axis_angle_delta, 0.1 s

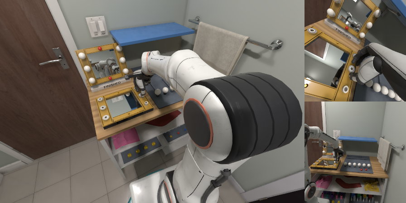R 603 -4 76, -1 0 -100, 100 5 -1, 40, tips 21 36 177, 34 97 178, 9 97 178, -14 58 90, -31 55 84. Base. Head -20 45. Camera 18 129 584, 67 -24 -71, -34 -94 0

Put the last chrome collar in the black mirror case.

position: 0.9 -2.1 1.3; rotation: -0.03 0.03 -1.00 1.0; gripper: 4.0; thumb: 0.0 0.0 0.0; index: 0.0 0.0 0.0; middle: 0.0 0.0 0.0; ring: 0.0 0.0 0.2; little: 0.0 0.0 0.0
base: 0.0 0.0 0.0
head: 0.1 0.0
